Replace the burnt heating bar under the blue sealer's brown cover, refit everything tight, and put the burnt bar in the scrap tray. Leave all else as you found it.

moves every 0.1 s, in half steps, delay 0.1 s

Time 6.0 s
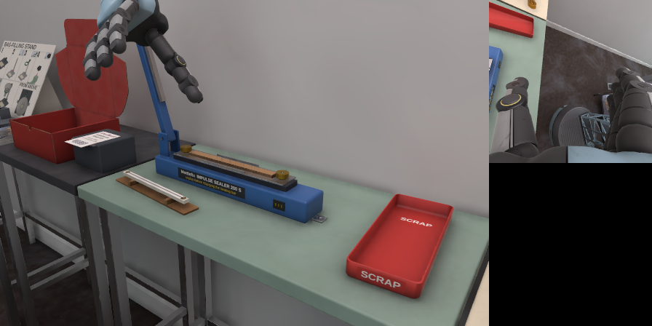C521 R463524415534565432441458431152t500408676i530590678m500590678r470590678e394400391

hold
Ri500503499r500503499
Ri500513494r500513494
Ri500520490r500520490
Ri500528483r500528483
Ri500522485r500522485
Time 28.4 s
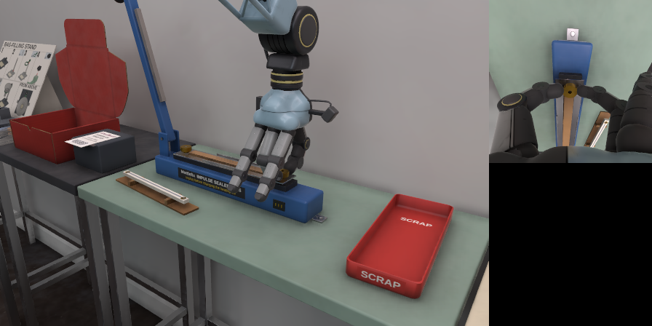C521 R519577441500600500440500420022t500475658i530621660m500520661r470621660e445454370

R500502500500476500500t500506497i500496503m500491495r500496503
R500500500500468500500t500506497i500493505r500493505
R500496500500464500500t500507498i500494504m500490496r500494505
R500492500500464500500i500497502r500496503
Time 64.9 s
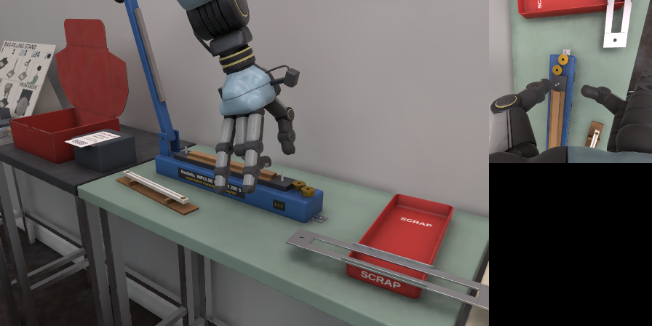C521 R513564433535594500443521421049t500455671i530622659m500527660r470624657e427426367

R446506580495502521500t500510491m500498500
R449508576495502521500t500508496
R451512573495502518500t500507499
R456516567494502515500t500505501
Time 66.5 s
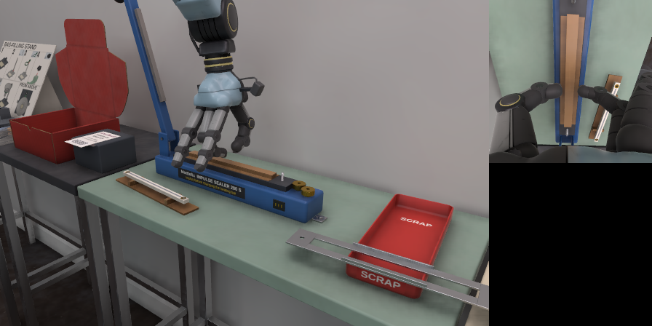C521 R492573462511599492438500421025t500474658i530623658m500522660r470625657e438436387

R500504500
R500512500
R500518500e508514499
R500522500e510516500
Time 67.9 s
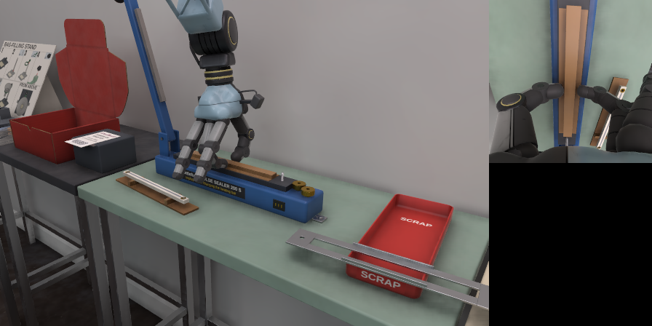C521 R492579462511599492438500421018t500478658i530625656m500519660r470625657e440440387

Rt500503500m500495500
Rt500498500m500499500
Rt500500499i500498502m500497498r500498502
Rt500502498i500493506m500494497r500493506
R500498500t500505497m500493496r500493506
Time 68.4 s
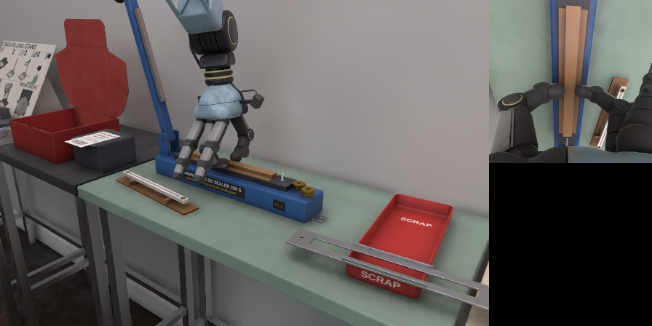C521 R492579462511599492438500421015t500478657i530623658m500516659r470623659e440440387

R500480500t500504498i500492506m500494497r500492506
R500462500t500505499i500492506m500494498r500492506
R502450494t500504499i500492506m500495499r500492506
R509448487502498497500t500505498i500492505m500494498r500492505
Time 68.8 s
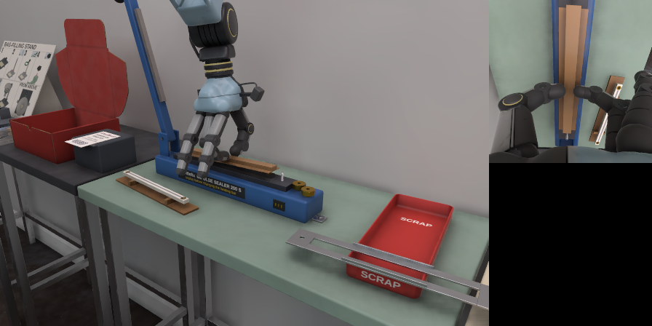C521 R492574462511599492438500421012t500480657i530615665m500515659r470614665e439438387

R524454463509498494500t500506498i500492505m500492497r500492505
R541462438514500490500i500492505r500492505
R552474419516500487500i500492505r500492505
R557484413519498487500i500492505r500492505
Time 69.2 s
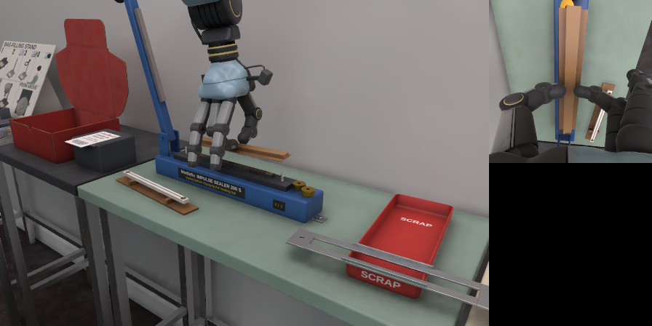C521 R498565453516599498439509421011t500480658i530605671m500515660r470605671e434432378

R559490409520498485500
R561492406520498485500
R559494409515498489500
R561496411511498491500e487532415
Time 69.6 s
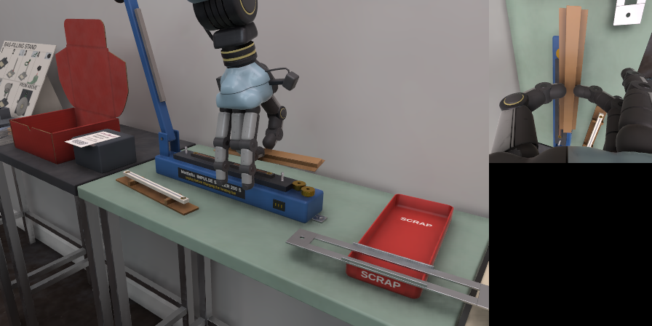C521 R511563434526596512442525423011t500481658i530599675m500515660r470598675e428431359

R563498410
R563500407500498500500
R562500412495498504500
R564504413491498506500
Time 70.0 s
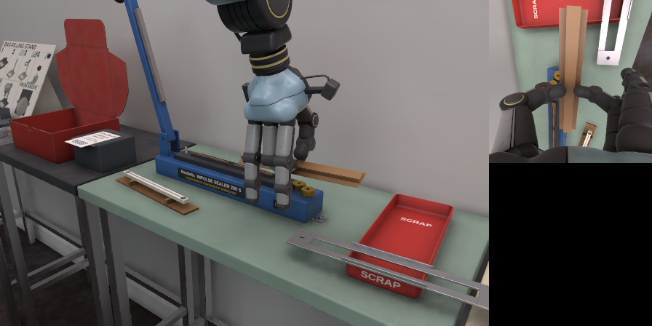C521 R524563416527595515444528422011t500481658i530598675m500515660r470598676e427439343

R563506415487498508500
R563506415484498508500
R563506415483498510500
R562510416480500511500
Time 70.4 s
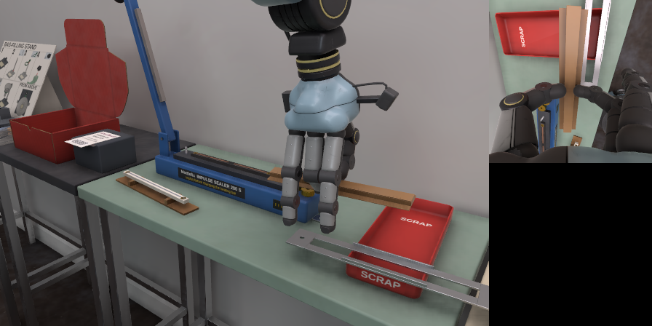C521 R539564395520598506444516419011t500481658i530598675m500515660r470598676e432451339

R557520425480500511500
R549530437483500510500
R536542452487498508500
R524550466490500503500
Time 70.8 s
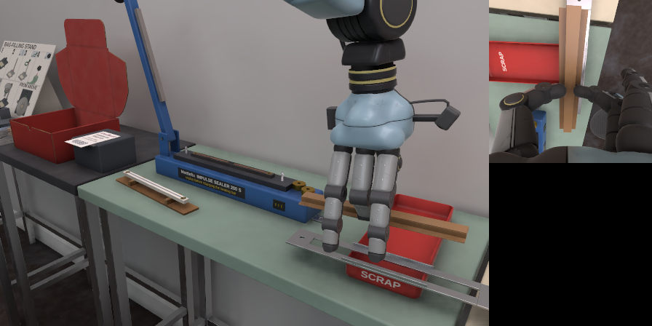C521 R549570380512599495444503418011t500481658i530598675m500515660r470598676e440462344

R514548483494500501500
R507538493
R501524498
R499506502498500499500
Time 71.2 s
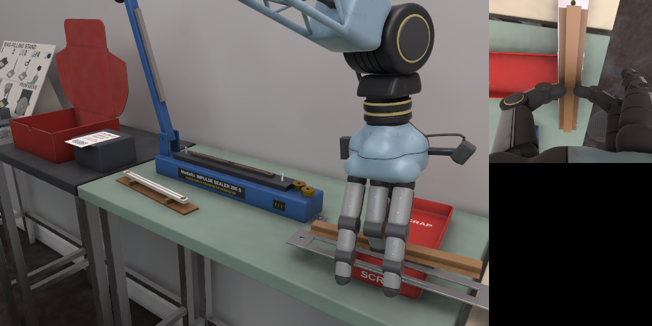C521 R551578378511599493444500417011t500481658i530598675m500515660r470598676e442467346

R499498502
hold
hold
hold
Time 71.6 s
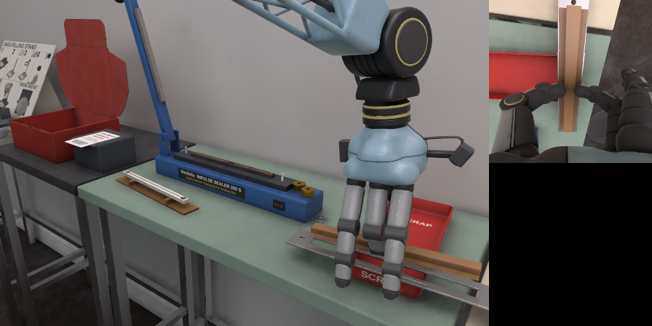C521 R551579378511599492444500417011t500481658i530598675m500515660r470598676e442467346

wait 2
R500500500502500501500
R501502498504500505500
R501504498505500506500
R501508498504498505500
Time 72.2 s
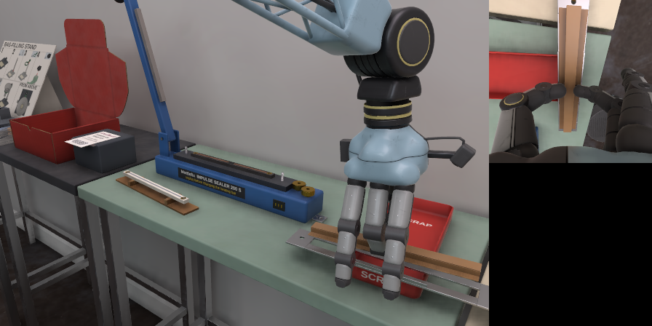C521 R552579378510599493443500418011t500481658i530598675m500515660r470598676e443469346

R500510500
R500514500
R500516500
R498516499
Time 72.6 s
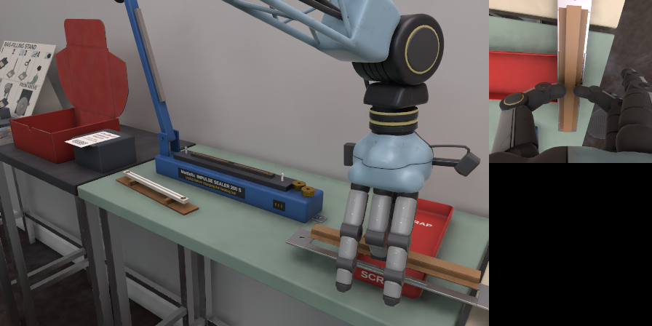C521 R552581378508600495444500417011t500481658i530598675m500515660r470598676e444472346

R500516500
R500514500
R500510500
hold
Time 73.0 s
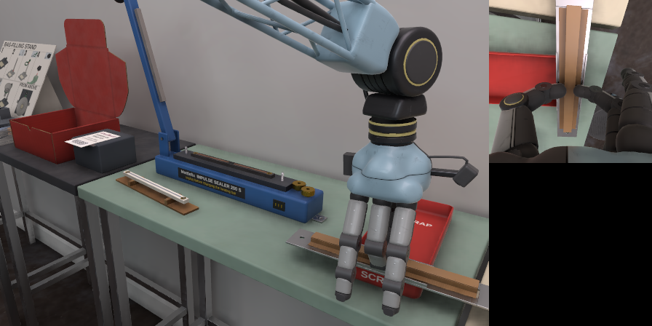C521 R552584378508600495444500417011t500481658i530598675m500515660r470598676e444473346

hold
Rt500503499m500495498
Rt500500499m500499500
Rt500499500m500501500
hold
Rt500498500m500502500
Rt500498500m500502500
Rt500495500i500506497m500506500r500506497
Ri500515491m500506500r500515491
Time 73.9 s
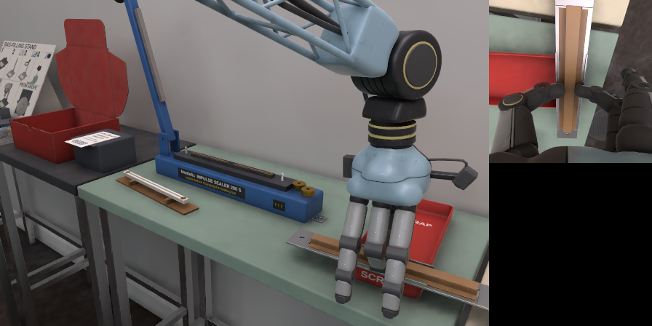C521 R552585378508600495444500417015t500479658i530598675m500517660r470598676e444474346

Ri500515490m500505500r500519488
Ri500513491r500516488
Ri500513490r500510492
Ri500511491r500508493
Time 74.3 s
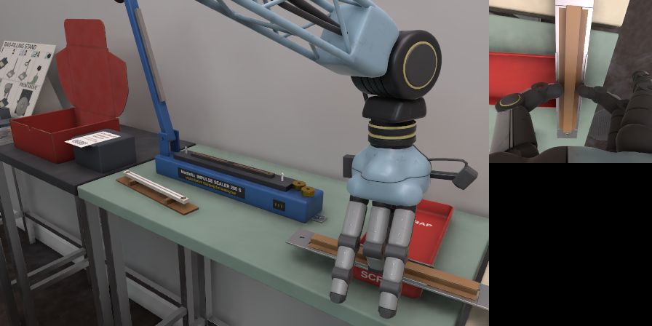C521 R552585378508600495444500417024t500475658i530615665m500522660r470617664e444474346

Rr500506495
hold
Rr500502498
Ri500501499
Rr500501499
R499488502t500501500
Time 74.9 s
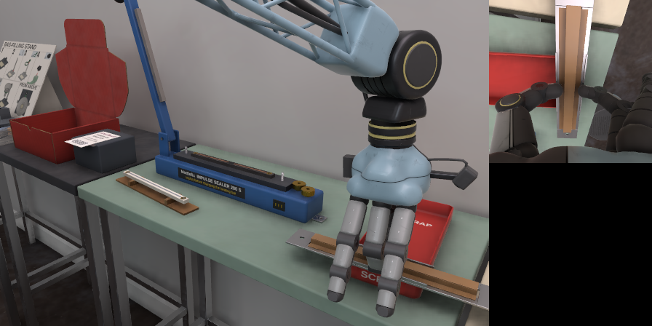C521 R552585378508600495444500417025t500474658i530624657m500523660r470624658e444474346

R499470502
R495450504
R489436512501500498500
R478434531501502491500
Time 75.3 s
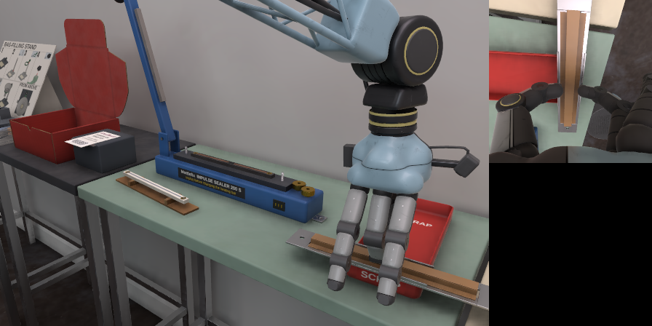C521 R551579378508600495444500417024t500475658i530624657m500523660r470625657e443470346

R461442551502502484500
R449458569502502480500
R441474581502502477500
R435488589503502475500
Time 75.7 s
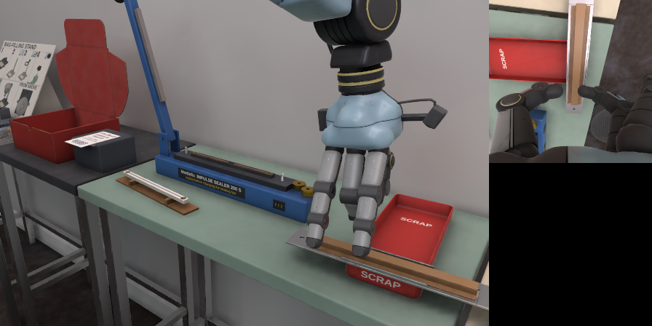C521 R545568387518598496443507418024t500475658i530624657m500523660r470625657e436454344

R431492591505500476500
R432492589505500479500
R435494589505502486500
R437496590505502493500
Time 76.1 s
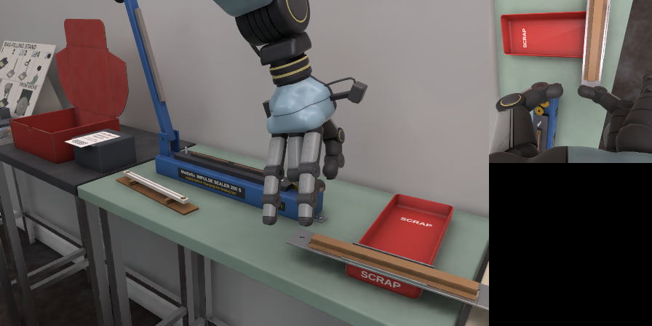C521 R531565406535594498445519419024t500475658i530624657m500523660r470625657e429437350

R437498590506502499500
R437500590505502503500e501482540
R437502590503502510500e509496536
R439504589500500517500
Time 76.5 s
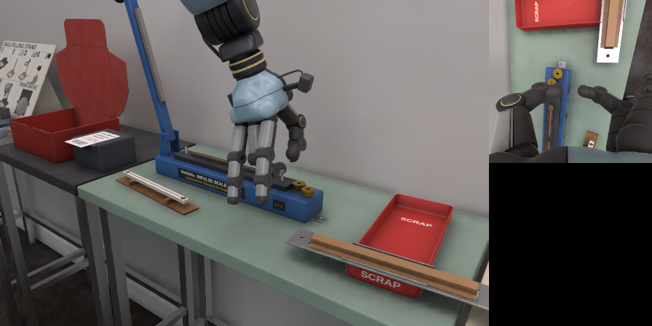C521 R516565427537593501444523421024t500475658i530624657m500523660r470625657e428428363

R439506589497500522500
R441508591497502525500
R441508591496502527500
R445516586496502527500
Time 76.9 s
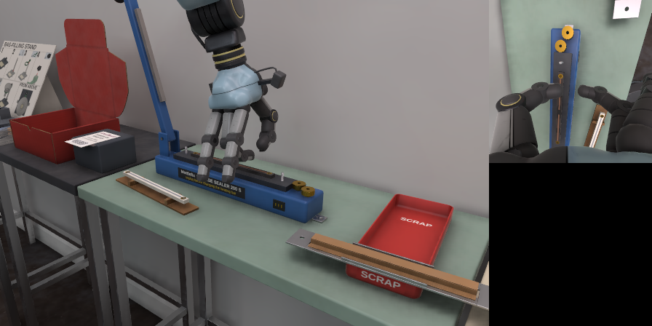C521 R504566444525597499441514421024t500475658i530624657m500523660r470625657e431430370

R449526579497502525500
R459536562498502520500
R476544537499500512500
R487546518498500506500
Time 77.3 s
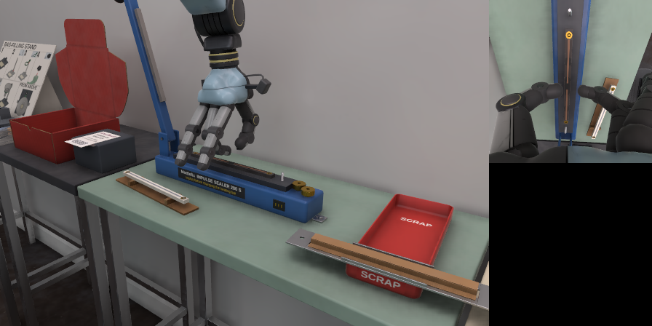C521 R494571460508600496438502422024t500475658i530624657m500523660r470625657e439438379

R495540507
R500528500
hold
hold
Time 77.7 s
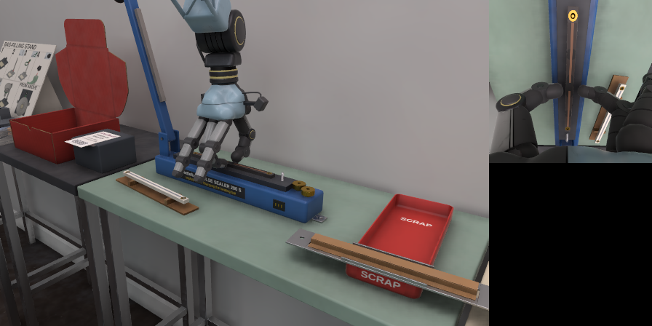C521 R492580462505600495438499422024t500475658i530624657m500523660r470625657e442444383

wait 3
Rt500503500m500497500
Rt500504500m500495500
Rt500504500
Rt500504500m500495500
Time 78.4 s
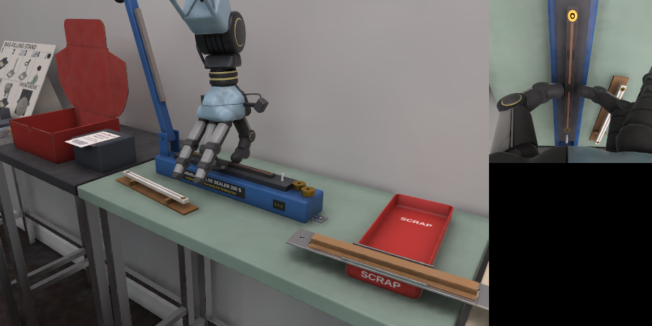C521 R492580462505600495438500422018t500478658i530624657m500519660r470625657e442444383

Rt500503500m500495500
Rt500503500m500495500
Rt500503500m500495500
Rt500499500m500499500
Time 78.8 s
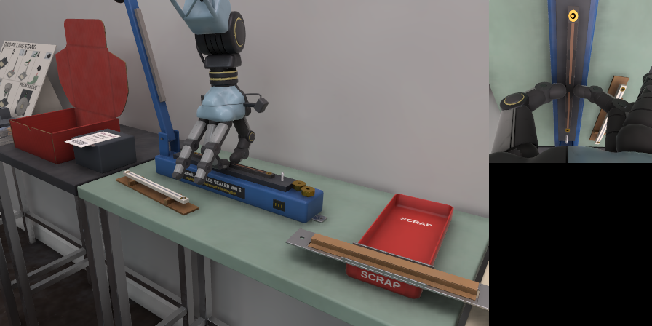C521 R492580462505600495438500422011t500481658i530624657m500515660r470625657e442444383

Rt500501499i500498502m500496498r500498502
Rt500504497i500494505m500493495r500493506
Rt500506496i500493506m500490494r500493506
Ri500492506m500491495r500492506
R499498502t500506497i500492506m500491496r500492506
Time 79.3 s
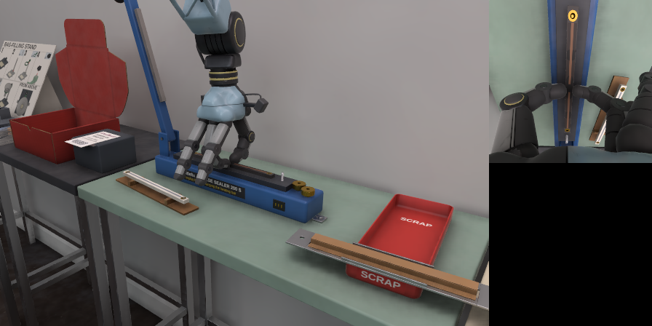C521 R492580462505600495438500422008t500481657i530619662m500513659r470619662e442444383

R500494503t500506498i500492506r500492506
R502490501i500492505r500492505
R498492499t500506498i500492505m500490495r500492505
R497492498i500492505r500492505
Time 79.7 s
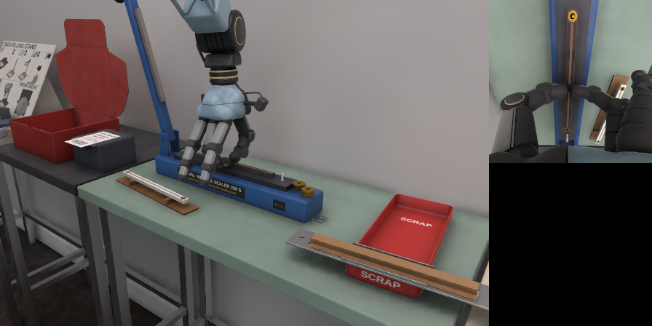C521 R492579462505600495438500422007t500482657i530611668m500513660r470610668e442443383

R500492500t500507497i500492505m500490495r500492505
R502492501i500492504r500492505
R498492499i500492504r500494503
R498480496
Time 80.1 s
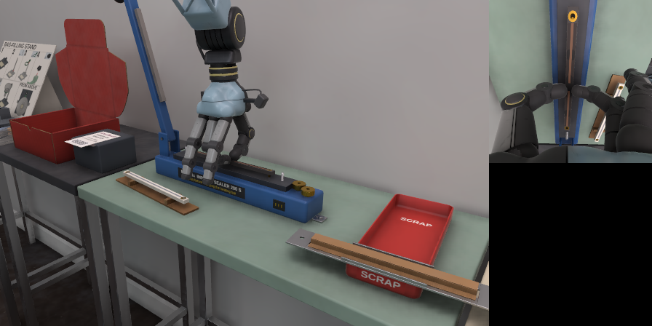C521 R492577462505600495438500422006t500482658i530600674m500512660r470600674e441442382

R500462497501498498500e490484483
R514448490503492500500t500507496i500498501r500498501e486484471
R534444475506480499500
R558450460506468499500
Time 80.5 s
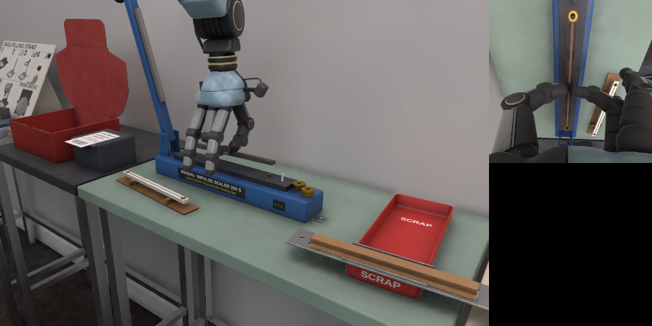C521 R493571461506600496440501420006t500482658i530596676m500512660r470597675e439440379

R573464449508456499500
R584480444510450497500
R590490439511448495500
R591492440508448496500
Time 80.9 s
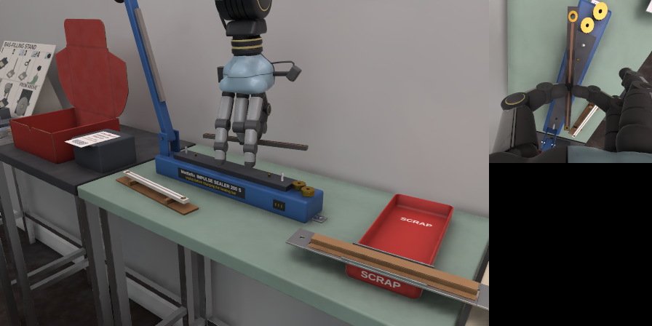C521 R509562450507600505470507405006t500482658i530595676m500512660r470596676e439447362

R591494440501448496500
R590496441491448496500
R589498443482448497500
R590500446481448496500
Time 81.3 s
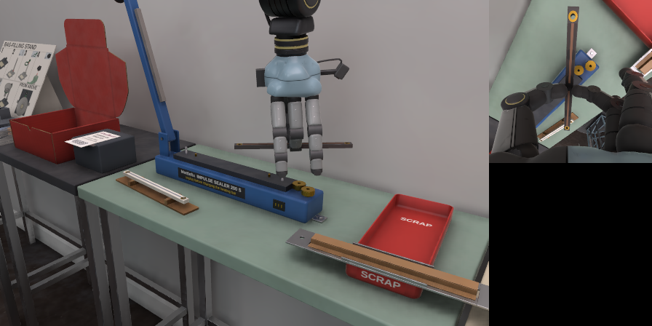C521 R526561439507599507503507400006t500482658i530595676m500512660r470596676e442456357

R591502444481448496500
R590504441486448495500
R589504443494448498500
R585508445500452500500
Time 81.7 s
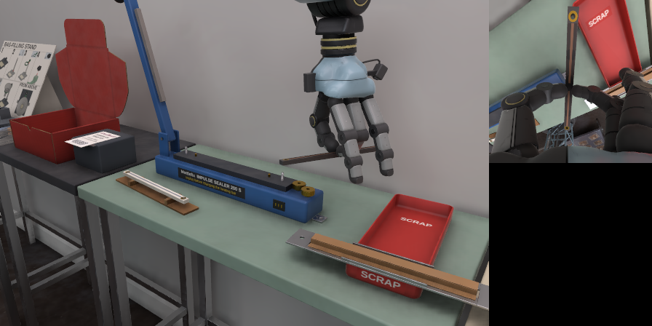C521 R545562427508600498540495409006t500482658i530595676m500512660r470596676e448466362

R580510449502454501500
R577514454503456502500
R568524460504462501500
R556534466503468500500
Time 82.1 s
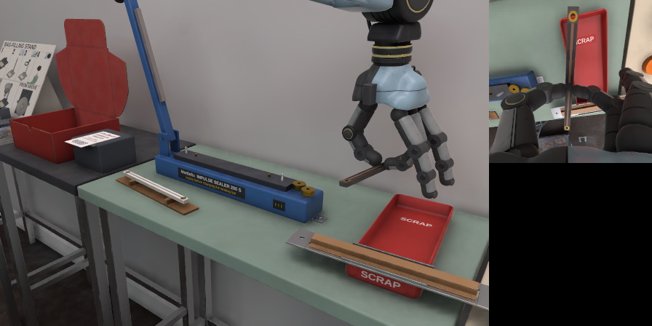C521 R563564415505600503569498427006t500482658i530595676m500512660r470596676e453481368

R541542473500476500500
R532550483500482500500
R519552494
R510542500500496497500
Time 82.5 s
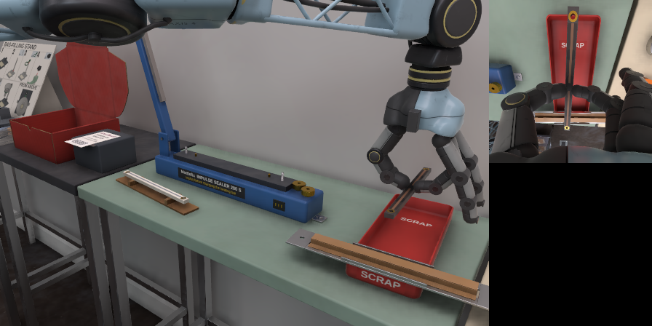C521 R572573409503600506581501442006t500482658i530595676m500512660r470596676e457495381

R503522502
R502508501
hold
hold
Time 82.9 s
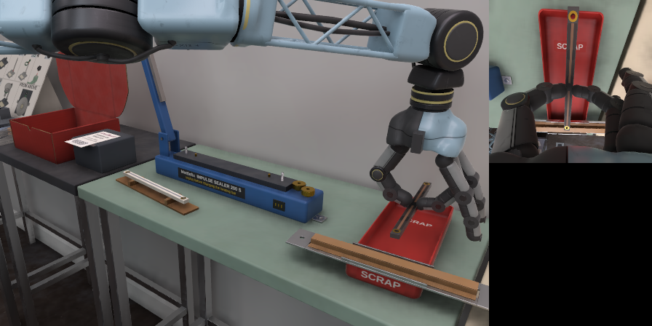C521 R573579408504600506582500443006t500482658i530595676m500512660r470596676e457500383

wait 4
R499498502
hold
hold
hold
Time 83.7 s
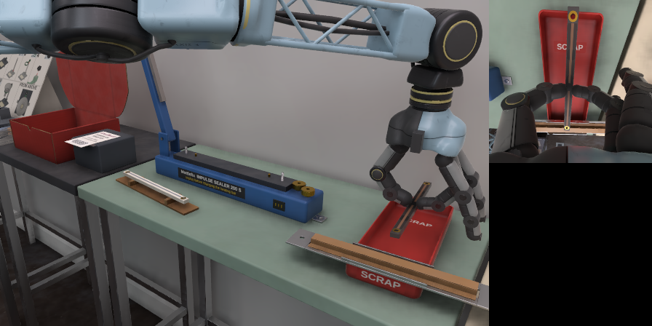C521 R573579409504600506582500443006t500482658i530595676m500512660r470596676e457499383

R502516501488498499500
R500532503477498498500
R500540507480498498500
R500536503487500498500
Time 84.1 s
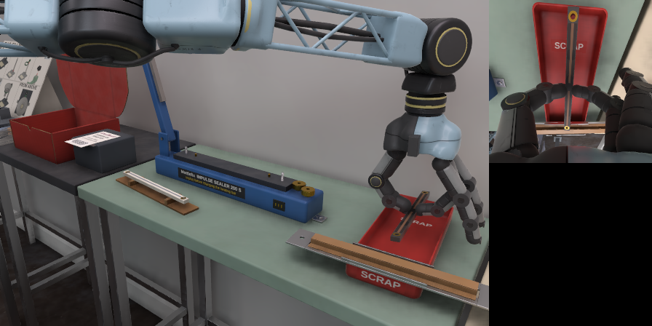C521 R573583409505600496583494444006t500482658i530595676m500512660r470596676e457501387

R500532497
R500530500
R500516500
hold
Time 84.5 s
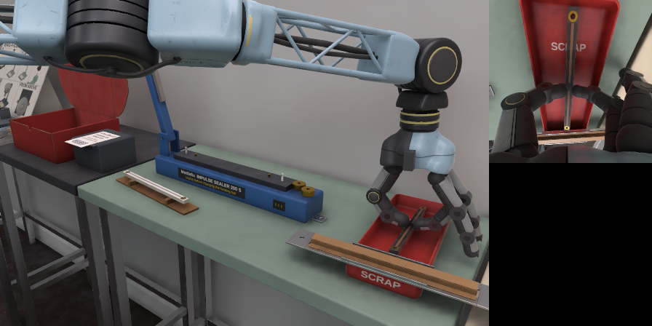C521 R574590409505600493583491444006t500482658i530595676m500512660r470596676e458505390

R499500502t500507495i500499500m500491496r500499500
hold
hold
hold
